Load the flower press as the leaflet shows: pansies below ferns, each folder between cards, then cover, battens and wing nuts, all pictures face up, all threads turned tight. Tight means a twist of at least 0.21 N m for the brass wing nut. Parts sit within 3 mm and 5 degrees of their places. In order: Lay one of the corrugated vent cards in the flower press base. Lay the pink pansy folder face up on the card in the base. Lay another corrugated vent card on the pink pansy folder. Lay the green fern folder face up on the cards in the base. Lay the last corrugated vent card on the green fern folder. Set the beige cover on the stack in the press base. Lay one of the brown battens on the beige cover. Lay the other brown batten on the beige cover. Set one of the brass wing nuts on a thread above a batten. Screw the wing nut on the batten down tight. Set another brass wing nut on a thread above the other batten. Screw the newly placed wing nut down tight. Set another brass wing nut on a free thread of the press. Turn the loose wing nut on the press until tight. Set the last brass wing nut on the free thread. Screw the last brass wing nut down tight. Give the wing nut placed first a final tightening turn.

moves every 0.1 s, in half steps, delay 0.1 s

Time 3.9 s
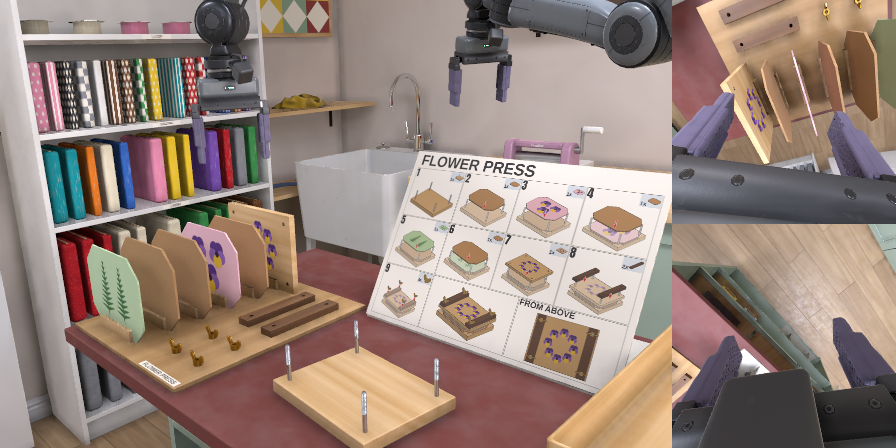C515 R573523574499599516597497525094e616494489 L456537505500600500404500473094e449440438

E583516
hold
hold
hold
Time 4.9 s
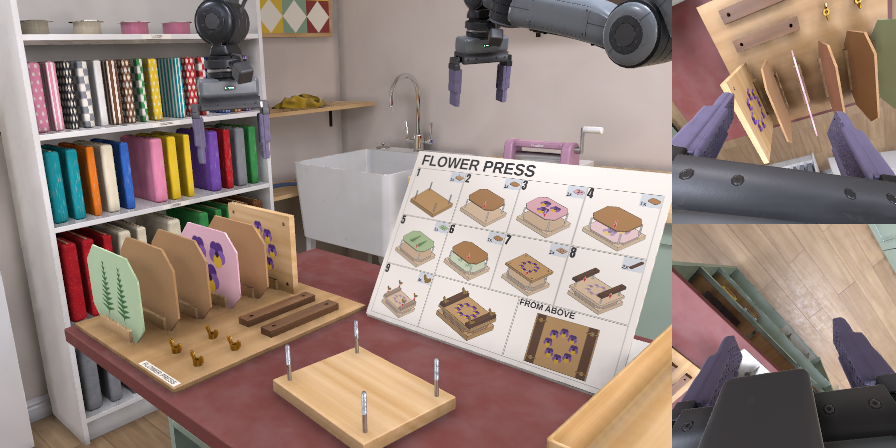C515 R573523574499599516597497525094e616494489 L456537505500600500404500473094e449440438

L438558501510470502460
L435564496510468502500
L436560490511466506500
L443550484511466508460
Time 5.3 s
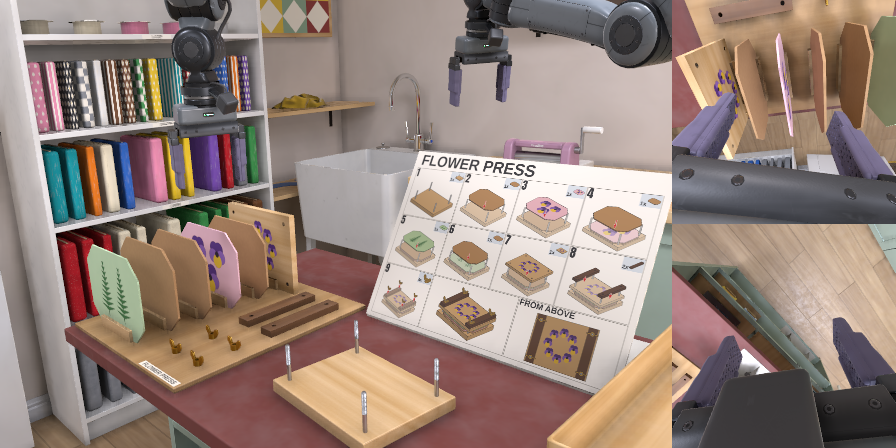C515 R573523574499599516597497525094e616494489 L444549505498600507411501454084e448446435

L453540483511468508466
L461534482511472508500
L474532490509478507500
L483530496507486505500
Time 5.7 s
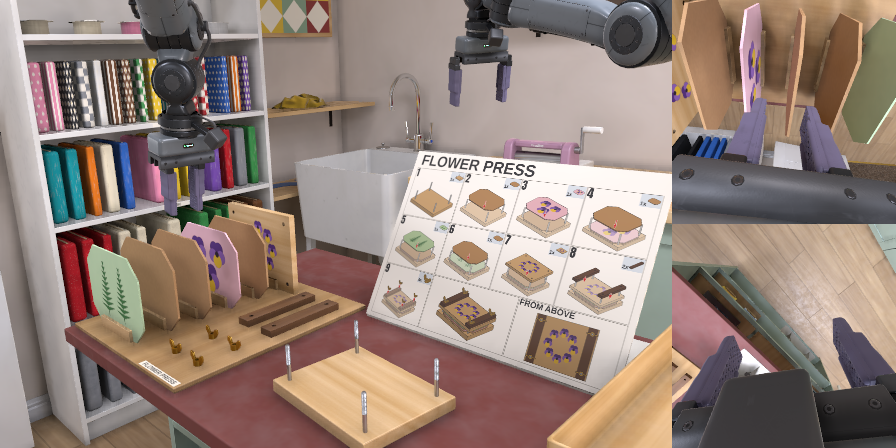C515 R573523574499599516597497525094e616494489 L432559501488598514426500433036e446452429

L494518499e501502504
Le500496500
hold
L500500500500498500500
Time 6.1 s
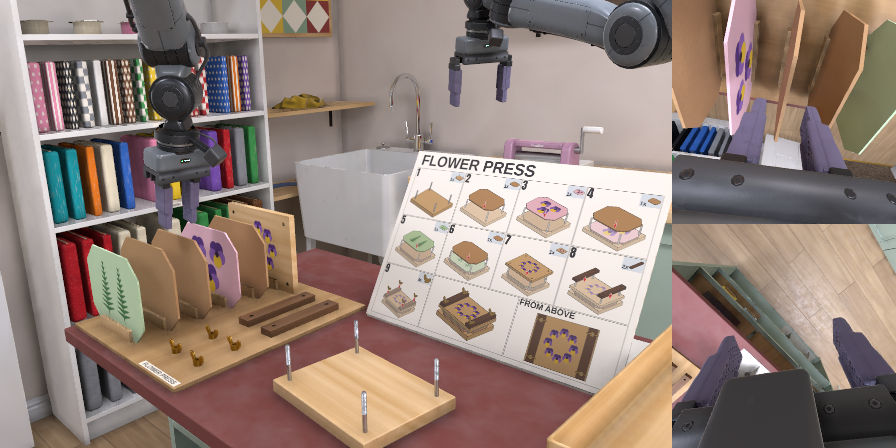C515 R573523574499599516597497525094e616494489 L431563501486598515429501430036e447452429

L500500500
hold
hold
hold
L497522505500502500500
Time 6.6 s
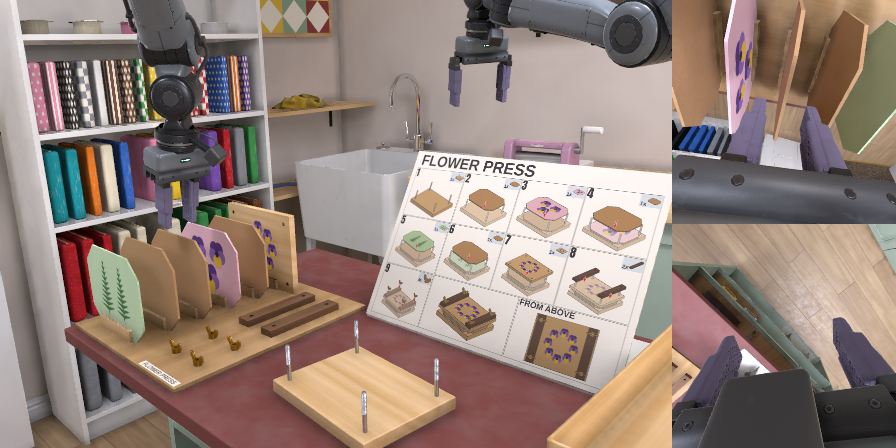C515 R573523574499599516597497525094e616493489 L430563500486598515430501429036e447452429

L491544507
L493548507
L495538507
L497520505
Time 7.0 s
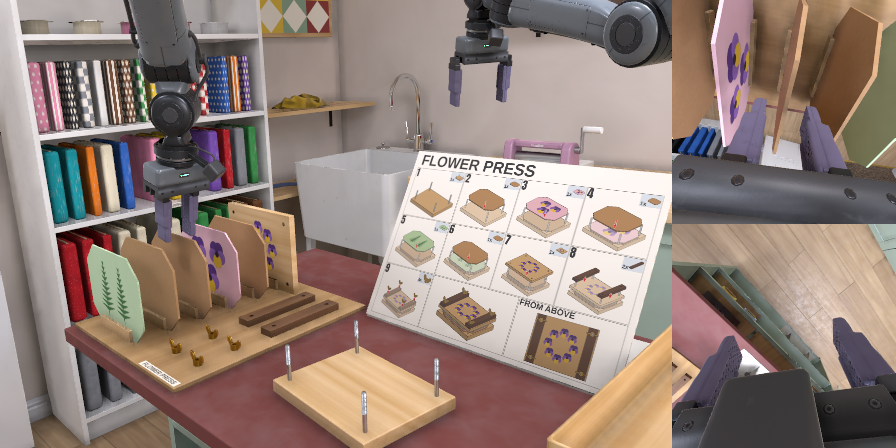C515 R573523574499599516597497525094e616493489 L429570502486598515429501430036e449457432

L500506500
hold
L500500500500500500464
hold
hold
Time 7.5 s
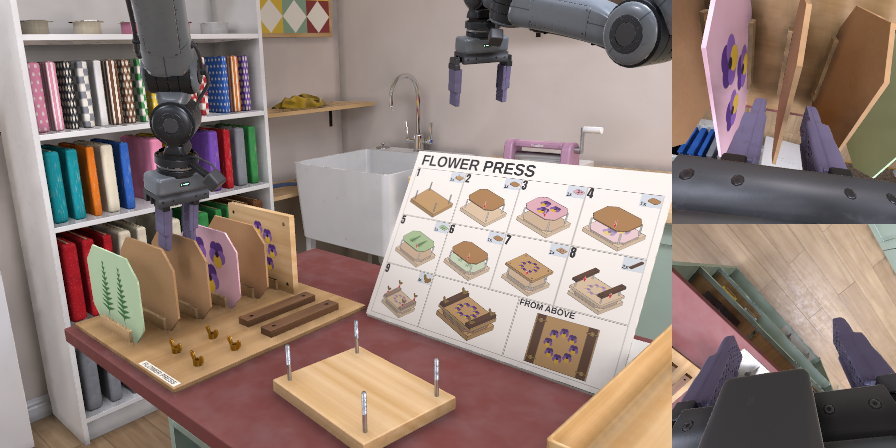C515 R573523574499599516597497525094e616493489 L429573502486598515429501430036e450459434

hold
hold
hold
hold
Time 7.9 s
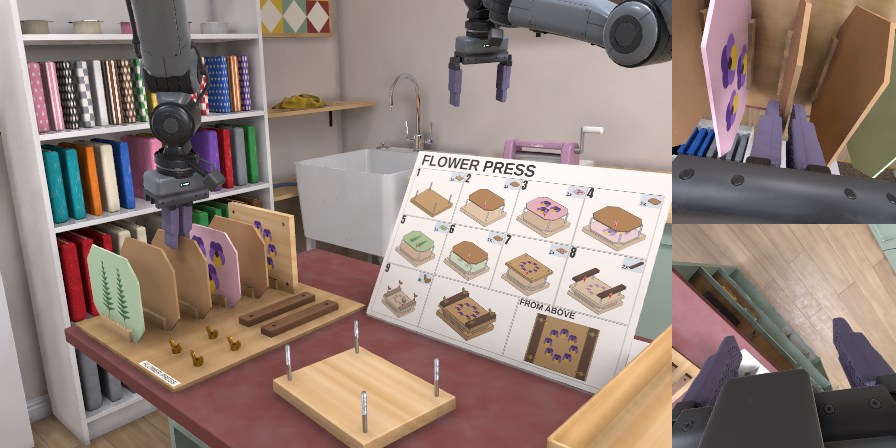C515 R573523574499599516597497525094e616493489 L429573502486598515429501430004e450459434

hold
hold
hold
L500472500
L500444500
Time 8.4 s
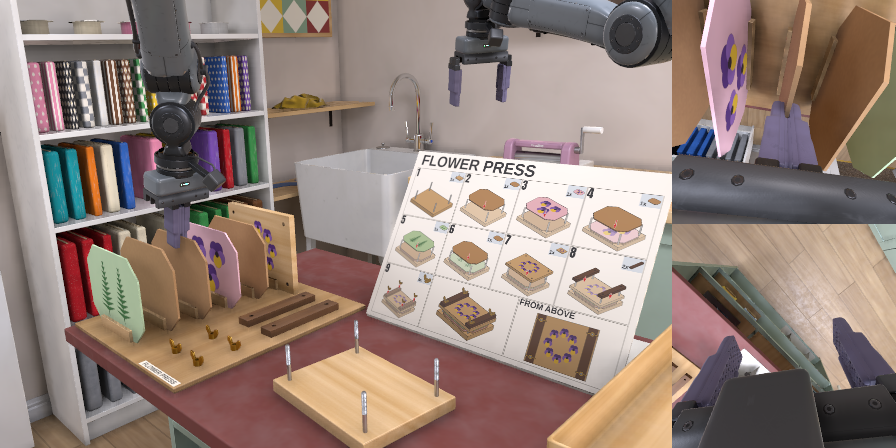C515 R573523574499599516597497525094e616493489 L429572502486598515429501430003e450459434

L502432498502504498500e478458473
L510436484503508495500e474458461
L523452452509520493500
L536470420513534490500
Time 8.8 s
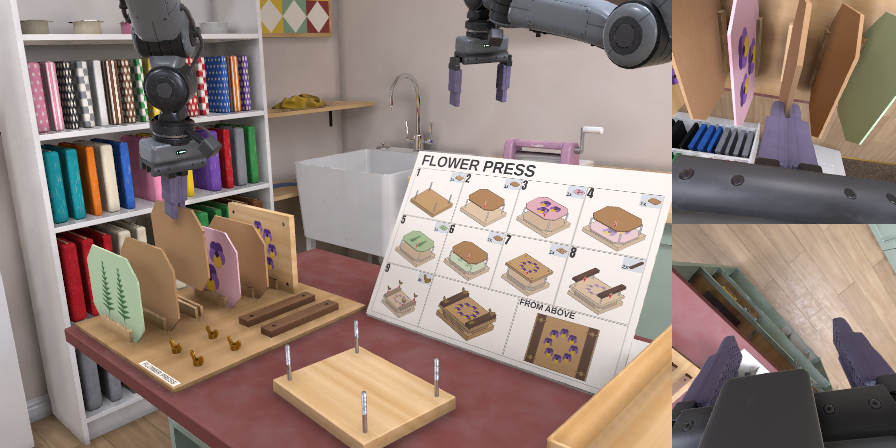C515 R573523574499599516597497525094e616494489 L430558500489598518426504433003e445450427

L544484404517546489500
L546490404521552493500
L544496406522558497500
L543500411522562501500
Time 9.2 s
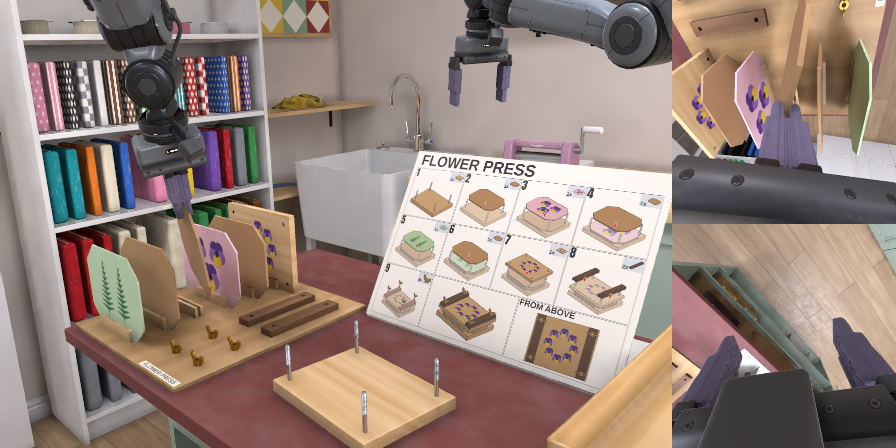C515 R573523574499599516597497525094e616494489 L440554479503595533408515465003e440445399

L540502419525564504500
L537502426525564506500
L534504432525564506500
L533506438526562508500
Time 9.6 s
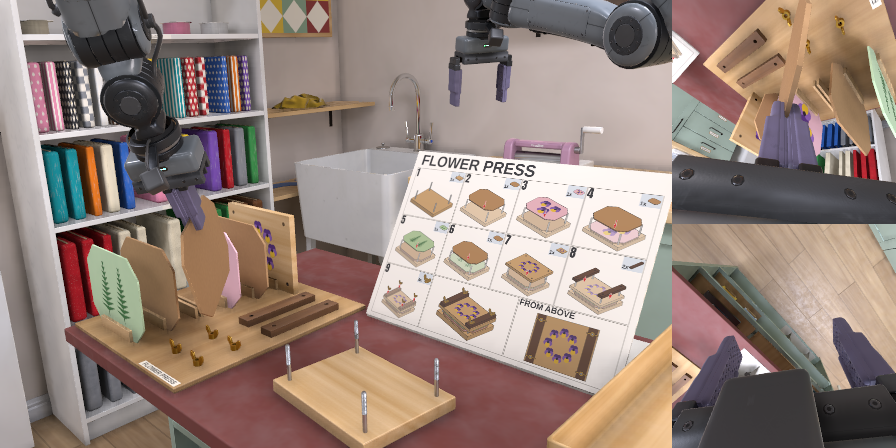C515 R573523574499599516597497525094e616494489 L449554462518588544402513515003e442441378

L532506443528562510500
L532508445528562510500
L533508449528560510500
L533510451530558512500
